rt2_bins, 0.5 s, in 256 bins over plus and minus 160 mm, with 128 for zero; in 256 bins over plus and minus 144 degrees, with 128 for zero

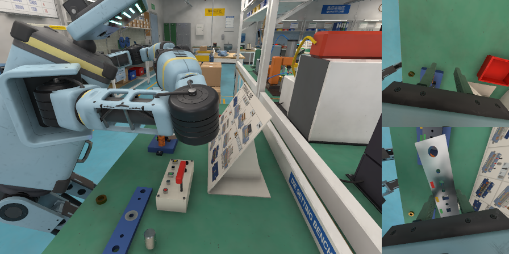R 369 -167 171, 1 0 -100, 99 -14 1, 50. L 544 181 166, 0 -1 -100, 87 -49 0, 44. Base. Camera 178 -802 449, 35 84 -42, 92 -39 0

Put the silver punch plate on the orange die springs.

0 128 220 120 128 128 111 166 128 128 128 128 128 128 154 128 128 128
